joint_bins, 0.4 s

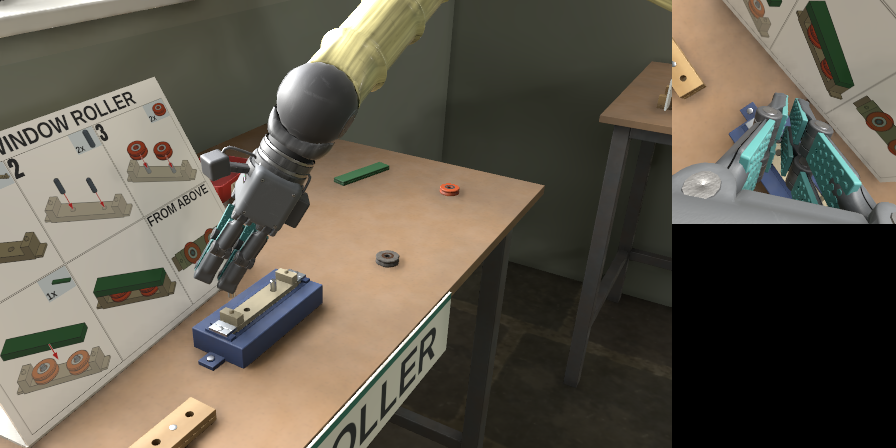R joints 114 7 63 98 82 47 65, 760 237 103, 42 28 -86, 54 -84 0, 6. Torso joints 604. Camera 340 822 523, 37 -81 -45, -91 -42 1

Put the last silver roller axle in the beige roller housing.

128 128 127 129 125 128 131 0 128
